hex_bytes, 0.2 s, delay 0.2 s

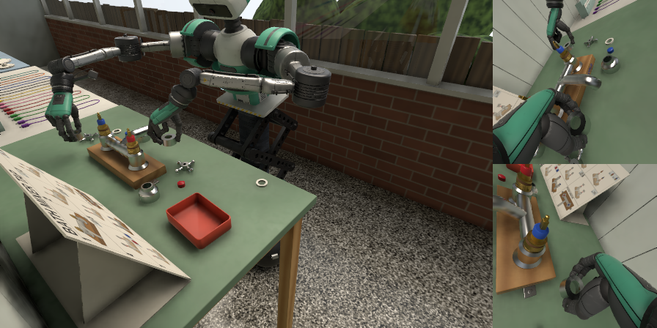R -595 454 875, 0 100 1, 6 1 -100, 39, tips 15 19 124, 24 72 125, 6 73 126, -10 43 56, -22 42 51. L -268 455 822, 0 100 -1, 100 0 7, 39, tips 15 -18 124, 24 -72 126, 6 -72 125, -10 -43 56, -22 -42 51. Base. Camera 1380, -2 56 83, 100 4 0

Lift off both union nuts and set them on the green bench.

7F97F88C7800800800C0D8008008008008008008008008008008008008008008008058088BF800800800C11800800800800800800800800800800800800800800800800800800
